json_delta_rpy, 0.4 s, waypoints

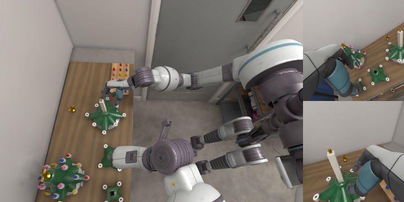R 708 -261 143, 39 44 -81, 77 -64 2, 26, tips 22 25 153, 22 90 155, 8 54 93. L 622 84 335, 0 0 -100, -100 9 0, 35, tips 22 -20 153, 22 -96 154, 8 -55 93. Base. Camera 614 178 995, -14 -44 -88, -99 12 10

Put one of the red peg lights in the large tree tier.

{"right": {"position": {"x": -30.6, "y": -87.0, "z": -10.0}, "rotation": {"roll": -12.6, "pitch": 11.4, "yaw": -2.8}, "grip": 0.09, "thumb": {"thumb_x": 0.0, "thumb_y": 9.0, "thumb_z": 0.0}, "index": {"index_x": 1.8, "index_y": -11.6, "index_z": 0.1}, "middle": {"middle_x": -0.1, "middle_y": 0.2, "middle_z": 0.3}}, "left": {"position": {"x": 0.3, "y": -1.8, "z": 0.7}, "thumb": {"thumb_x": -0.7, "thumb_y": 0.5, "thumb_z": 0.0}, "index": {"index_x": -0.1, "index_y": -0.1, "index_z": 0.0}, "middle": {"middle_x": 0.0, "middle_y": 0.1, "middle_z": 0.7}}, "base": {"forward": -0.1, "left": 0.2, "turn_left": 0.0}}
